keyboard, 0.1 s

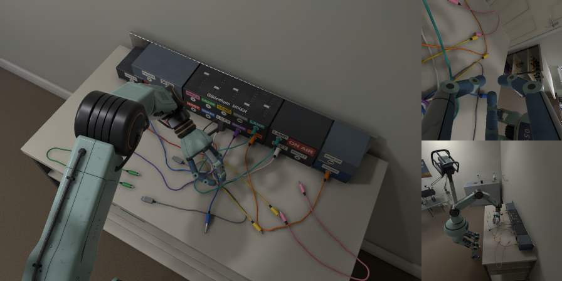R 36 926 437, 57 51 -65, -48 -44 -76, 24, tips 0 -20 147, 17 10 146, -17 10 146. Base. Camera 1046, 1 86 52, 100 -2 0

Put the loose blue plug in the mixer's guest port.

> a3 f6 s5 i1 e4
